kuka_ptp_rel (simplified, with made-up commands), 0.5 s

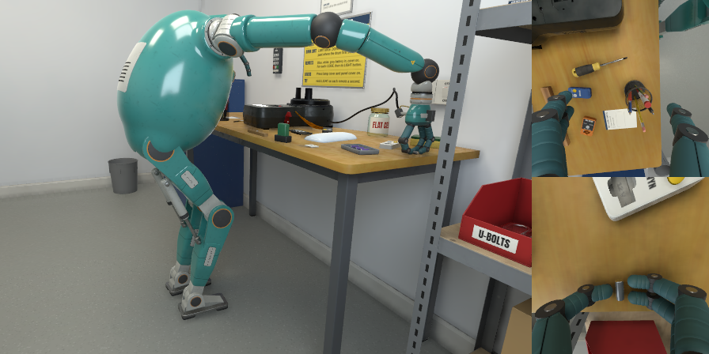R joints 82 87 -91 46 121 -66 -30, 469 -679 749, 0 0 -100, 100 3 0, 18, tips 0 -18 129, 12 17 130, -12 17 130. L joints -9 115 56 129 119 -90 43, 334 295 990, 1 0 -100, -98 22 0, 126, tips 0 75 146, 12 -74 147, -12 -74 147. Torso joints 392. Base. Camera -420 -1333 936, 49 83 -26, 87 -50 3

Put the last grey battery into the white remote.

R: PTP_REL {A1 0.28, A2 0.32, A3 0.10, A4 0.29, A5 -0.25, A6 -0.28, A7 0.15}
R: GRIP(5.2)
R: SET_thumb({thumb_x 0.0, thumb_y 6.8, thumb_z -0.1})
R: SET_index({index_x 0.0, index_y -7.4, index_z 0.0})
R: SET_middle({middle_x 0.0, middle_y -7.4, middle_z 0.0})
